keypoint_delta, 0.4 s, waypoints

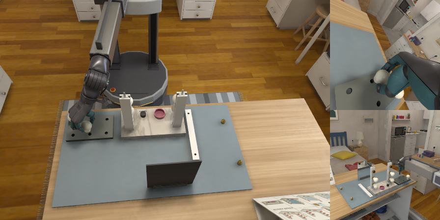R -303 870 496, -1 100 2, -71 1 -71, 37, tips 15 18 122, 23 70 123, 6 70 123, -8 29 70, -16 30 60. Base. Camera 973, 4 83 56, 100 -5 0

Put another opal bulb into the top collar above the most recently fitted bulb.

R518471556468501416490479443t501524493i499489497m500489497r500499495l500500498 B500500500
